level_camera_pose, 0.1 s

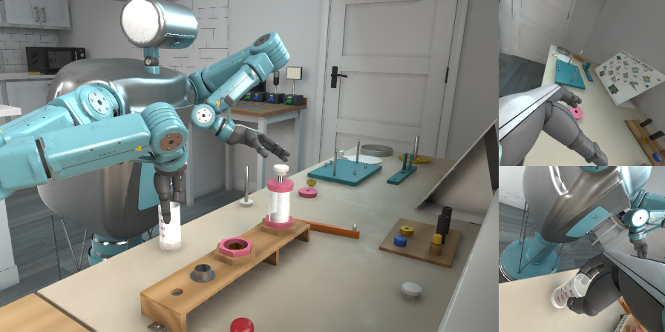R -160 320 782, 0 100 0, -2 0 100, 37, tips 15 21 124, 24 72 125, 6 72 125. L 74 266 1069, 69 43 -58, -54 -22 -81, 96, tips 15 12 123, 21 -106 124, 4 -106 125. Base. Camera 400, 0 27 96, 100 -2 0
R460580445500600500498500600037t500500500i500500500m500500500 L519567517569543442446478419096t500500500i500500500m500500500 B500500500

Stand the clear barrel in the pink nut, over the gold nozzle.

R461574445500600500498500600021t502519495i499489498m500489497 L518566517
